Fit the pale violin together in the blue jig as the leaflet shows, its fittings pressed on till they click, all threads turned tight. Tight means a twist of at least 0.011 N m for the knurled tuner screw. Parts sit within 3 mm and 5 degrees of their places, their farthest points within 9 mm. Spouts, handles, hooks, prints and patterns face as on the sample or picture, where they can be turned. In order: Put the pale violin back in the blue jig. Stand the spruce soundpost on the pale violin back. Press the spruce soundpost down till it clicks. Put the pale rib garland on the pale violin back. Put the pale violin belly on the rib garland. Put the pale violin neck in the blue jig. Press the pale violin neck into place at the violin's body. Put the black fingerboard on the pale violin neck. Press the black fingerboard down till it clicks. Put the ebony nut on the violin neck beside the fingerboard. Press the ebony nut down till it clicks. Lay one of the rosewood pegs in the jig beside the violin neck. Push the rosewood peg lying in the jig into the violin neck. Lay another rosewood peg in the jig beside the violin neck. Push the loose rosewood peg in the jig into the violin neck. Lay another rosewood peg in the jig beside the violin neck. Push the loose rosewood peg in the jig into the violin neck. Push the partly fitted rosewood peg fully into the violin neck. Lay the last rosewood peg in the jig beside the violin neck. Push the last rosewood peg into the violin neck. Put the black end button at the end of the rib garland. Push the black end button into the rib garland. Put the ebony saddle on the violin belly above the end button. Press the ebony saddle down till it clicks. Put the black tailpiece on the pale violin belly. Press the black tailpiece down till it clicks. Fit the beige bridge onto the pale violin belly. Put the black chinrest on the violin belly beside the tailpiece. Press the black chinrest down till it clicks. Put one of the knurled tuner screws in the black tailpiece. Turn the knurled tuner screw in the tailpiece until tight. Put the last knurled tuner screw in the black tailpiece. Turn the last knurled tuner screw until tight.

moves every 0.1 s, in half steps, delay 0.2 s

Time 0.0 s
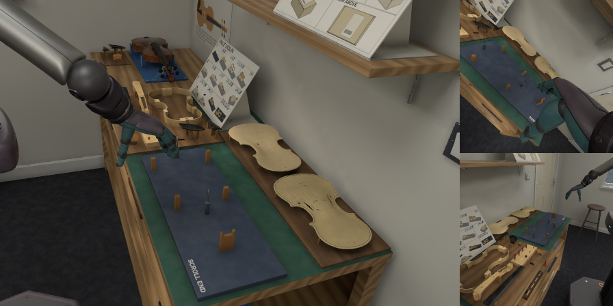C531 R460627445500600500581500558096t515488623i521606624m504606625r487607622l472604602e369522424

hold
Rt500499499i500502499
Rt500492497i500509496m500505498r500503499
Rt498484492i500520489m500514492r500510495l499505497
Rt499481488i500522485m500520486r500514491l499510493
Rt502484487i500517487m500514489r500519485l498516486
Rt502491491i500510490m500511491l499513488
Rt499496495i500503495r500509492
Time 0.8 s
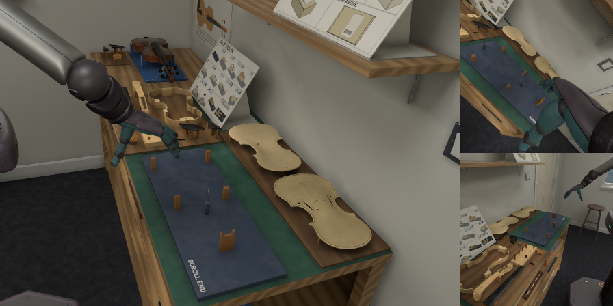C531 R460627445500600500581500558096t514470613i521625614m504623615r487619615l471612597e369522424

Rt499499498l500505495
Rl499504495
B503503498
B509511491
B519521483
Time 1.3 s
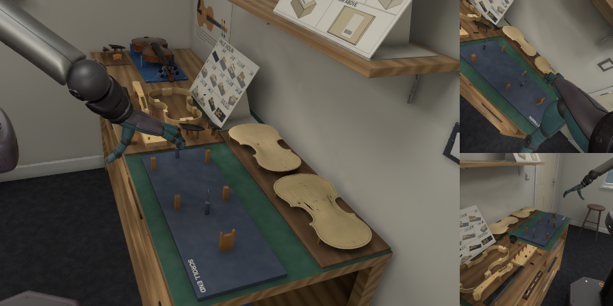C531 R460627445500600500581500558096t515464606i521629607m504631609r487631604l470623585e369522424

R499500507 B528531475
R501500508 B535539470
B539543466
B541544464
B540543465
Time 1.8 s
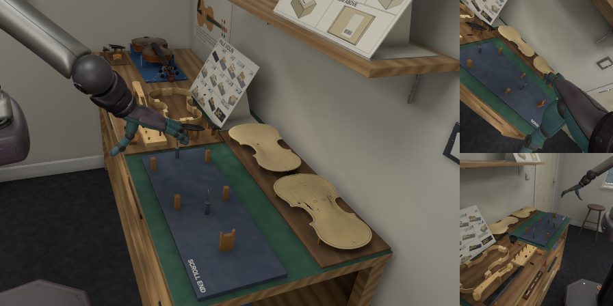C531 R461627456500600500586500551096t515464606i521629607m504631609r487631604l469624584e370522444

B536540468
B530534473
B523525479
B514515487
hold
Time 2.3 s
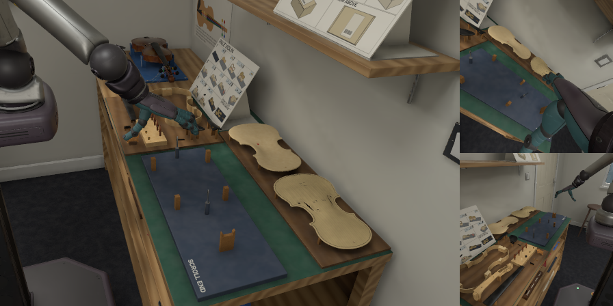C531 R466627470500600500592500540096t515464606i521629607m504631609r487631604l469624584e373522468

hold
hold
hold
hold
hold
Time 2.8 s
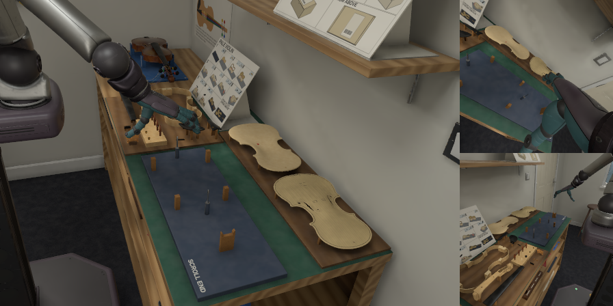C531 R466627470500600500592500539096t515464606i521629607m504631609r487631604l469624584e373522469

hold
hold
hold
R499508502e500508500
R499520502e500522500
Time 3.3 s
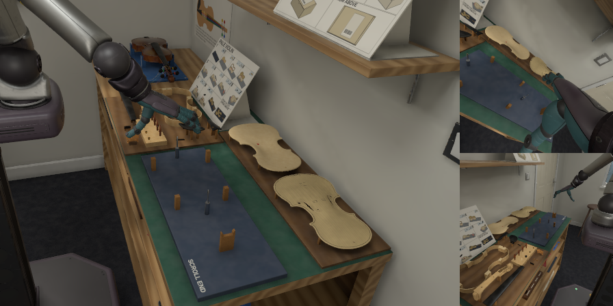C531 R466627471500600500592500539096t515464606i521629607m504631609r487631604l469624584e373522469

R499538502e500538500
R499552502e503550497
R498564499e503558493
R498566499e503560493
R498562499e501560496
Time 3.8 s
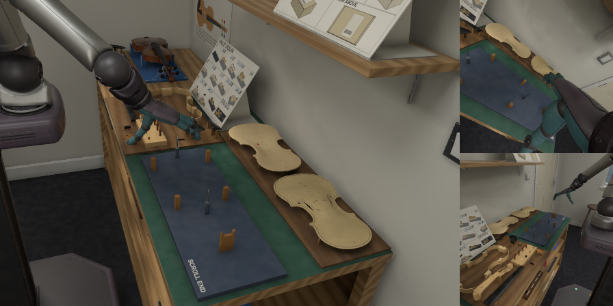C531 R466635471500600500592500539096t515464606i521629607m504631609r487631604l469624584e374529469

R499556502e500558500
R499554502e499556502
R499554502e499556502
R499556502e500556500
R499556502e500556500
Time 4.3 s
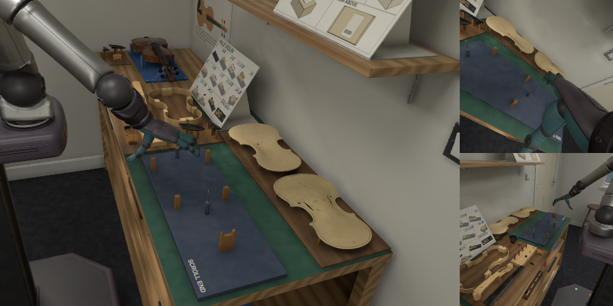C531 R466647471500600500592500539096t515464606i521629607m504631609r487631604l469624584e374541468

R499554502e500556500
R498554499e499556502
R498550499e499554504
R498542499e495550509
R499528502e495536509
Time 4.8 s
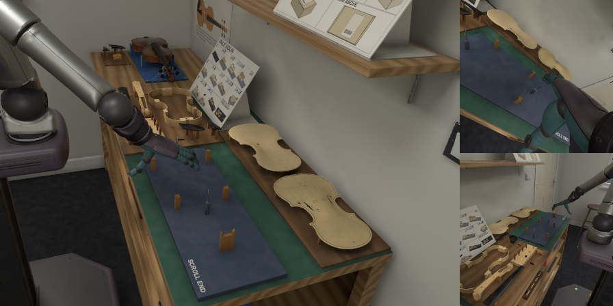C531 R466658471500600500592500539096t515464606i521629607m504631609r487631604l469624584e374552468

hold
hold
hold
hold
R507500511t500504505i500493507m500492507r500493506l502493507
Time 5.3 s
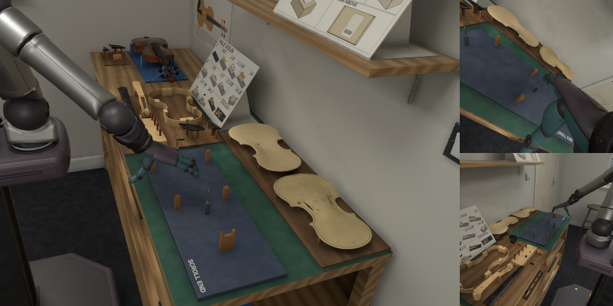C531 R466662471500600500592500539096t515464606i521629607m504631609r487631604l469624584e373557469

R515498523t500512510i500488510m500487510r500488510l502490510
R533496545i500489509r500489509l502495506
R548494564498500499500t500508505i500494504r500495504l500498502
R565492585t500502501i500499500m500499500r500498502
R578490601500500497500t500511504i500492503m500495501r500499501
R585488612500500497500t500498499i500499501m500500501
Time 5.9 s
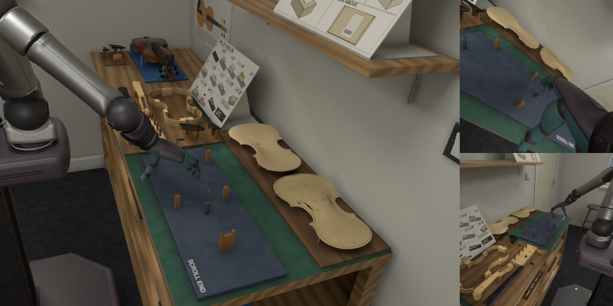C531 R472661478500600500592500539096t515476616i521617617m504618618r487619614l472614595e379556472

R588488617t500498499
R588488617500500497500t501509503i500496502m500497501
R588486617498500496500t500499500i500501500m500500499
R588486617m500501499
R588486620498500496500
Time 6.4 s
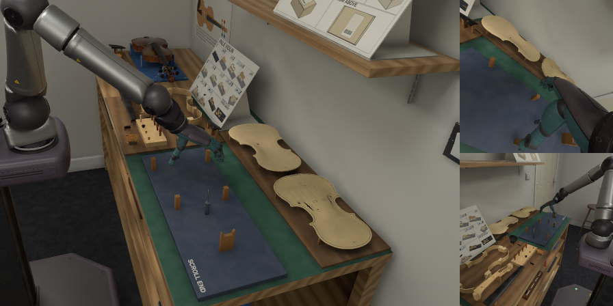C531 R489659500501600499592499539096t515483619i521613619m504615620r487618615l472615595e394557482

R588486620m500501500
R587488619
R588488617500500497500
R588488617498500496500
R588488617
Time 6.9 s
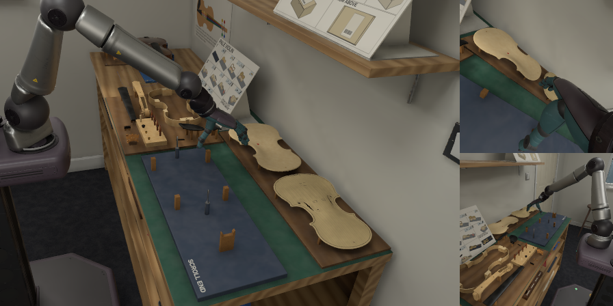C531 R508657523502600498592499539096t515477617i521616618m504617619r487618615l472615595e409561496

R587486619498500496500
R587486616
R587486616
R587488616501500496500
R585488615499500494500
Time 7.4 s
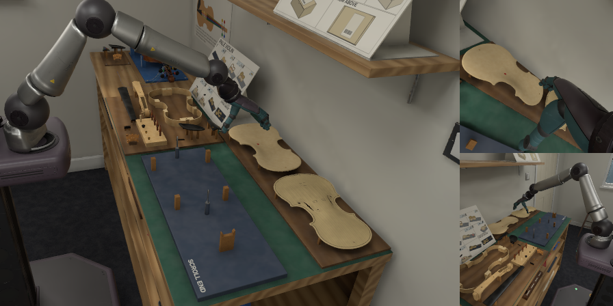C531 R526654546503600498592498539096t515477617i521616618m504617619r487618615l472615595e423570512

R578490607
R568490594
R553492571
R537492550
R521494528
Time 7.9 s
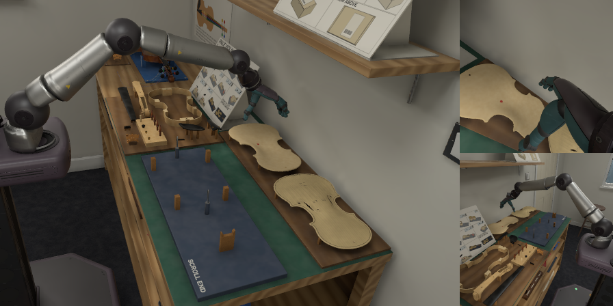C531 R542653567505600497592496539096t515477617i521616618m504617619r487618615l472615595e434586526

hold
hold
hold
hold
hold
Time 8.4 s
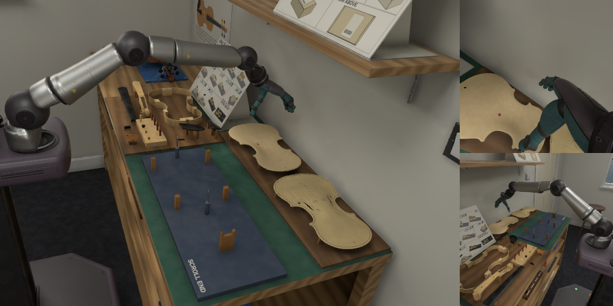C531 R546652573506600497592496539096t515477617i521616618m504617619r487618615l472615595e436591529

hold
hold
R498498496
hold
hold
R497496497
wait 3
R498500499
R498506499e502512501
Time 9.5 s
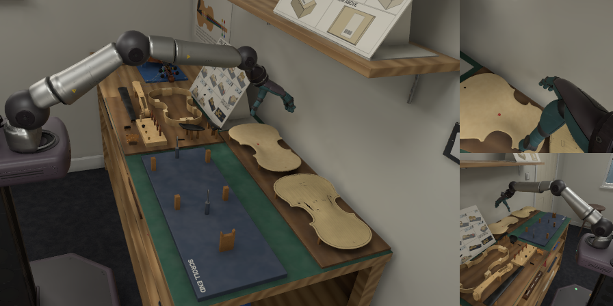C531 R546652572506600497592496539096t515477617i521616618m504617619r487618615l472615595e436591529

R498520499e502526501
R497538497e502542501
R497556497e502554501
R498566499e502560501
R498564499e504560501
R498556499e502558501
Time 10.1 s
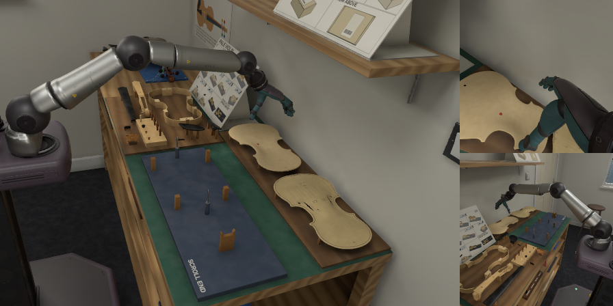C531 R546659572506600497592496539096t515477617i521616618m504617619r487618615l472615595e436598529

R497550497e502556501
R497552497e502558501
R498554499e502560501
R498552499e502560501
R498552499e502560501
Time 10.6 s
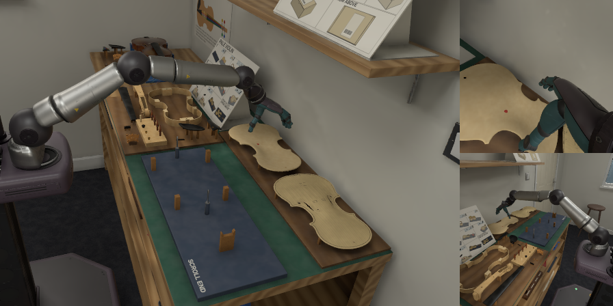C531 R546670572506600497592496539096t515477617i521616618m504617619r487618615l472615595e436609529

R498548499e500558500
R498536499e500552500
Re500536500
hold
hold
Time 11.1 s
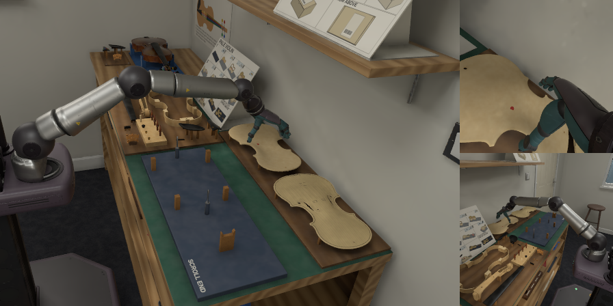C531 R546680572506600497592496539096t515477617i521616618m504617619r487618615l472615595e436618529

hold
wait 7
R498508499t500501500i500499500m500499501r500499501l500499501
R500518497
R500530497
R501538496
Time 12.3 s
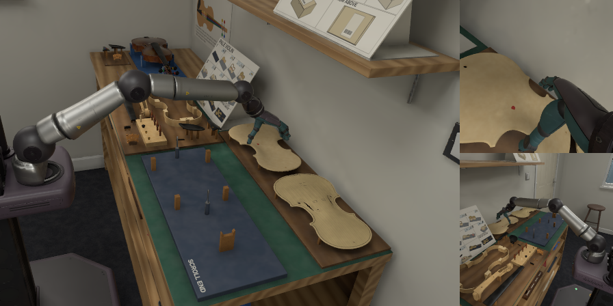C531 R546681572506600497592496539096t515477617i521616618m504617619r487618615l472614595e436620529

R501540496
R501536496498502499500
R500528497
R498522499
R498514499500500500500
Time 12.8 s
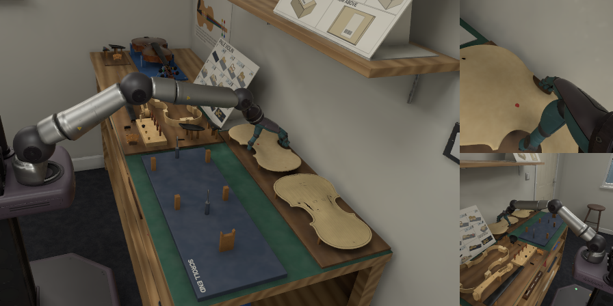C531 R547688572506600497592496538096t515478617i521615618m504617620r488617616l472614596e437622529

hold
hold
Rt500503502i500497502m500497502r500497502l500497502
Rt500510504i500496502m500496501
Rt500501501i500498502m500498502
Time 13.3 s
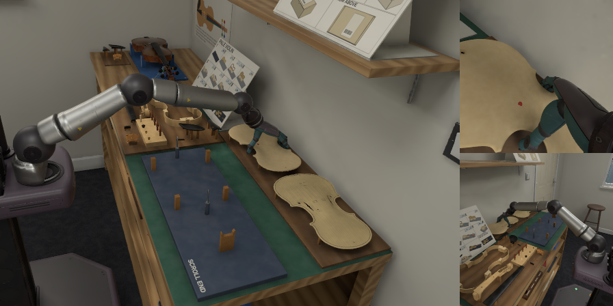C531 R547691572506600497592496538096t515478617i521615618m504616620r488617616l472613596e438622529

Rt500509503i500496502m500497501r500499500
Rt501524505i500487504m500492502
Rt501536505i500482505m500489502r500494503l500496503
Rt500492497i500503499m500503500r500496503
Rt500498500i500495502m500503500r500498501l500496503
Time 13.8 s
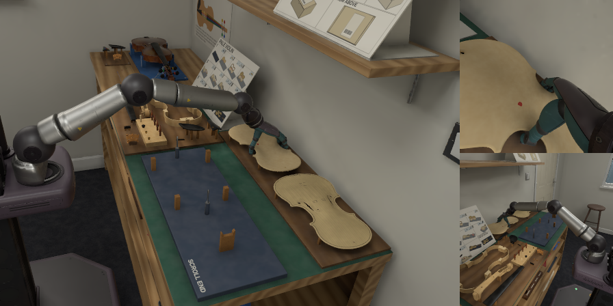C531 R547691572506600497592496538096t515492622i521609621m504608622r488614618l472610598e438622529

Rt500511502i499488504m500499500r500496501
Rt501526504i500485504m500494501
Rt501529503i500484504m500493501
Rt501531502i500480505m500494501r499497501
Rt501536500i500476505m500493500r499495502
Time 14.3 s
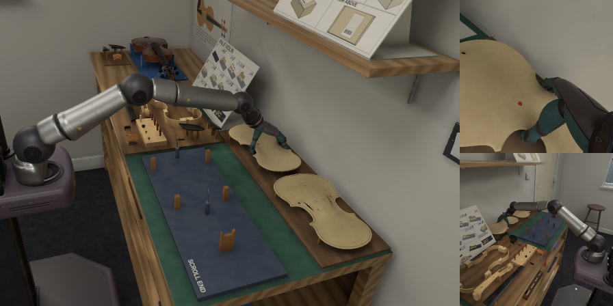C531 R547690572506600497592496538096t515493623i521610621m504606623r488611619l472606601e438622529

Rt501530501i500478505m500495500
R497502497t501534500i500475505m500494500r499494502
Rt500526502i500482505m500496501r499495502
R495502496t500515502i500488504m500498501r499496501
R495502496t500505501i500495502m500499500r500498501
R495502496t500511502i500499501m500503500
R495502496t501528501i500489504m500497501r499495502
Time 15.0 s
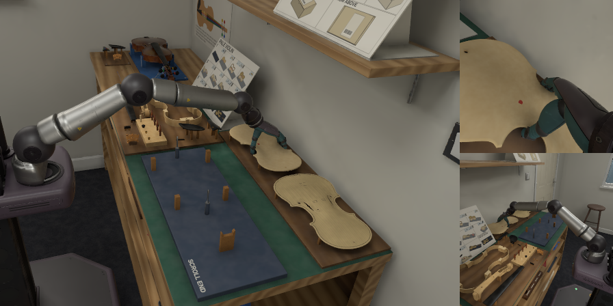C531 R546690572505600496592496539096t515494623i521613620m504607623r488613619l472606601e438622529

R495502496t502547497i500477506m500490502r499491503
R495502496t503558491i500468507m500484502r499488503
R495502496i500468507m500484502r499487504
R495500496t503552492i500469507
Rt502548493i500473507m501485501r499489503
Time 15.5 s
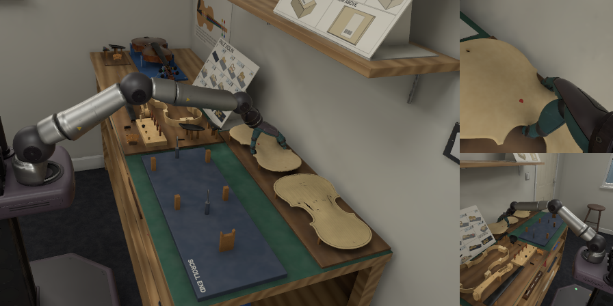C531 R546691571505600496592496539096t516500624i520615619m503609623r489614618l472606601e437621529

Rt502545495i501474507m501486502r499490503
Rt502549493i501469508m501485502
Rt502553491i501466508m501483502
hold
R498502499r498489504
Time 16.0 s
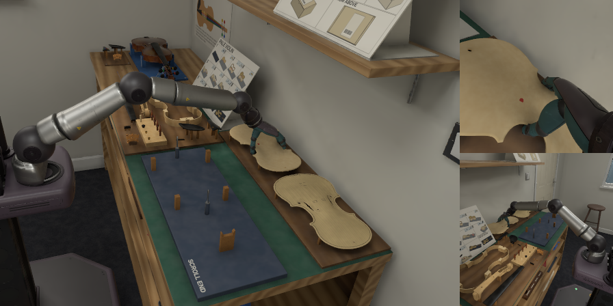C531 R545690571505600496592497539096t516500624i520616618m503610623r489615618l472606601e437621529

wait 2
R498490499
R495476496
R488452490i501465508r498488504
R476428478
R460410460
R443404444501500498500
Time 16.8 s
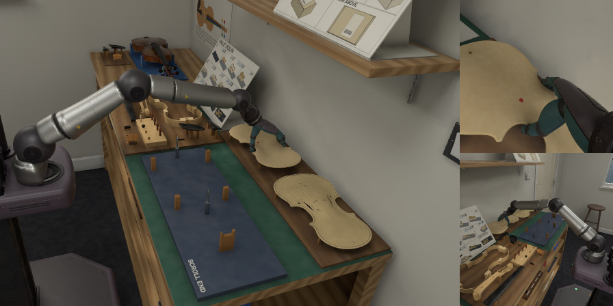C531 R544685570506600496592496538096t517500624i520616618m503610623r489614618l472606601e435617528

R427412428t500553491i501464508m502484502
R413428417503498500500
R405452408
R400474401
R397488402
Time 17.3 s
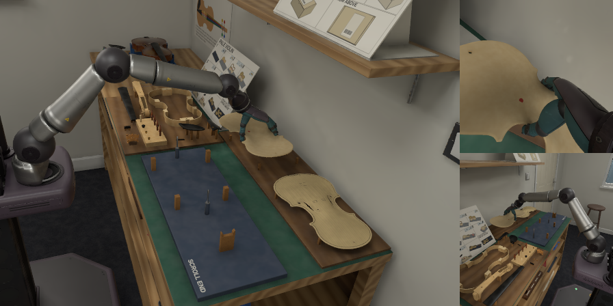C531 R530669556507600498592495539096t516499624i520616618m504610623r489614618l472606601e420597517

R395496400500500503500
R395498400
R395498400502500501500t499553491i502463508r497488504
R394498399502498501500
R394498399
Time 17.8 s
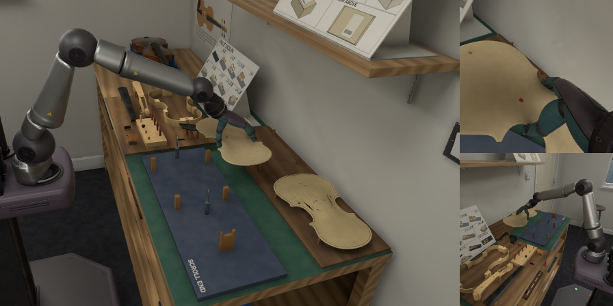C531 R510668537506600498592495539096t516499624i520616618m504610623r489614618l472606601e402585505

R397498399
R398500403502500501500
R406500409
R417500421503500503500
R435498440
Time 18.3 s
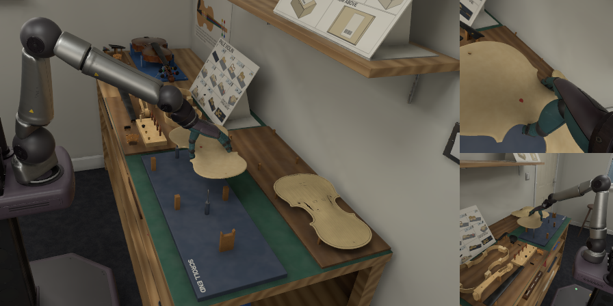C531 R489668517506600499592495539096t516499624i521616618m504610623r489614618l472606601e383579499

R454498458
R472498475
Rt499553491i501462508
hold
hold
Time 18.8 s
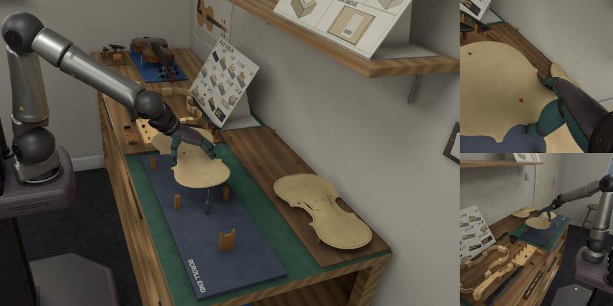C531 R480668509505600500592495539096t515499624i521616618m504610623r489614618l472606601e375577500

hold
R500506500499498504500
R502514501499496507500
R503518503
R503518500501498506500
R501516498t500552491i501461508r496487504
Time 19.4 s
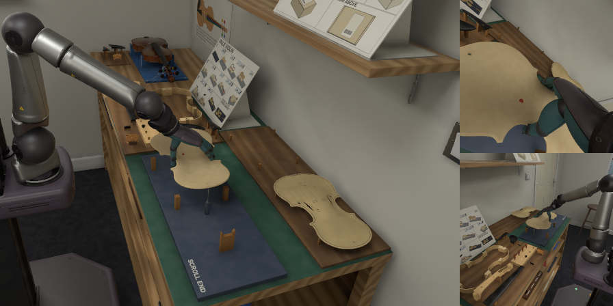C531 R480669509503600500591497541096t515499624i521615618m504610623r489614618l472606601e377578499

R500514500
R500514500
R497514500
R497518500
R497524500
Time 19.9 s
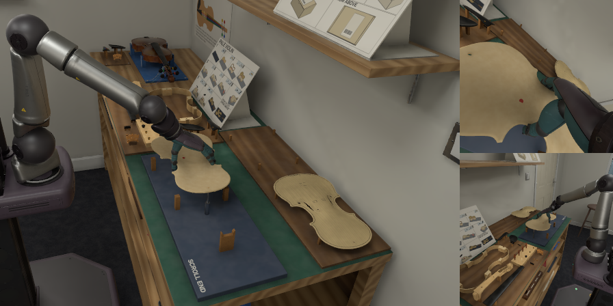C531 R481673509501600500591499541096t515499624i521615618m504610623r488614618l472606601e380578497

R498530499
R498534499i501460507
R498532499
R498528499
R498522499
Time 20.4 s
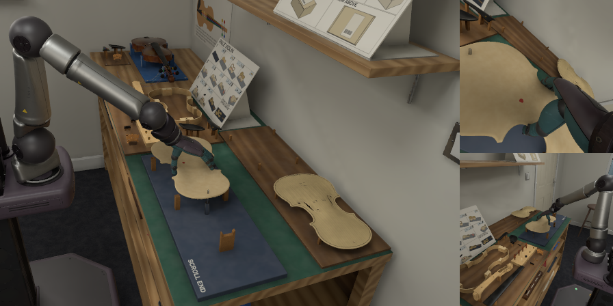C531 R481678509501600500591499541096t515499624i521615618m504609623r488614618l472606601e383579495

R498518499
hold
hold
hold
hold
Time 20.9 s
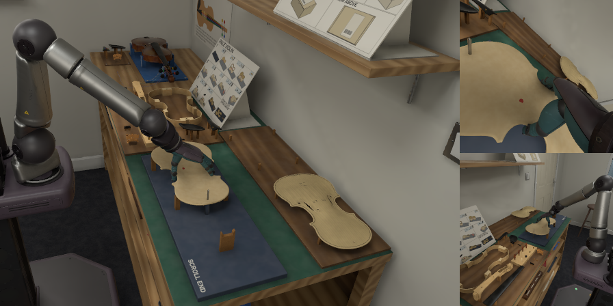C531 R481683509501600500591499541096t515499624i520615618m504609623r488614618l472606601e385580494

R502500501t500540496i501470507m501489501r498490503
R503500503t499514501i501490504m501496501r499497501
R505498504t500499500i500501500m500501500r500501499l500501499
R506498502t500497500i500503498m500503498r500503498l500503498
Rt500497500i500504497m500505497r500505497l500505496
Rt500483495i500513488m500514490r499512491l500510492
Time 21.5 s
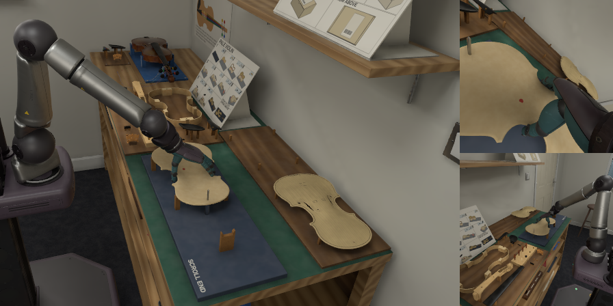C531 R481683509501600500591499541096t515495624i520617618m504611623r489615617l472606601e385580494

Rt499478490i501509493m500510494r499507495l500507494
Rt498483491i501502499m500503499r499500500l500503498
Rt500496496i500494505m500495504r500493505
Rt501503501i500491507r500494504
Rt501504502i500492506
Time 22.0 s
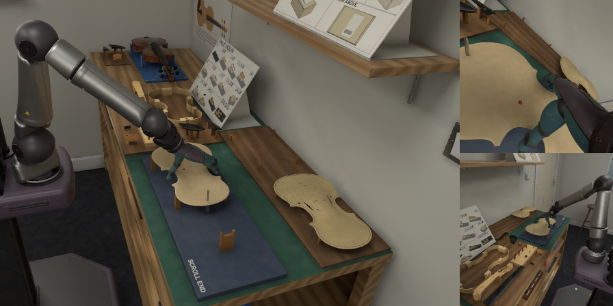C531 R482683509501600500591499541096t514472615i521626611m504621616r487623612l472616594e386580494

Rt501502501
R497498500
R497490500t499500500
R497478500t499500500
R498460499
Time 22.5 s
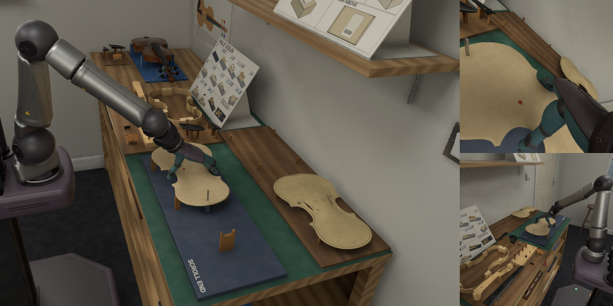C531 R482683509501600500591499541096t516477617i521617618m504617619r488618615l472615595e386580494

R498444499
R498442499
R498452499
R498468499
hold
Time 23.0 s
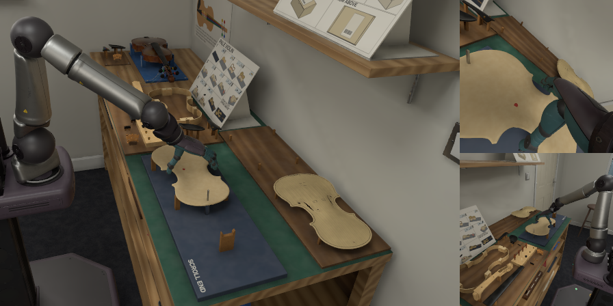C531 R482674509501600500591499541096t515477617i521617618m504617619r488618615l472615595e381578497

hold
hold
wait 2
Rt500501501i499499501m500495501r500499501
Rt500504503i497496503m500471501r500480504l500495504
Rt502507505i495492505m501438482r500442494l502467512
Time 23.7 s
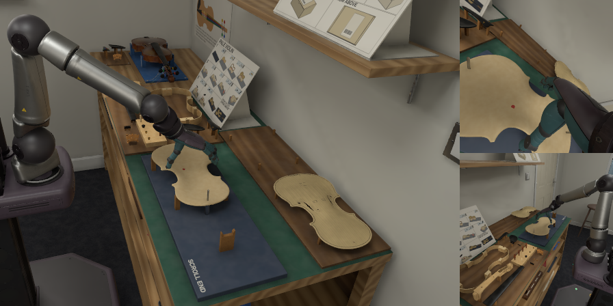C531 R482672509501600500591499541096t515477617i521617618m504617619r488618615l472615595e380578498

Rt502509505i496490505m502438461r502429467l506434497
Rt500508503m502463458r503450451l507434465
Rm501488478r502481461l505463455
Ri499499500m500498493
Rm500499496r500500495l500501489
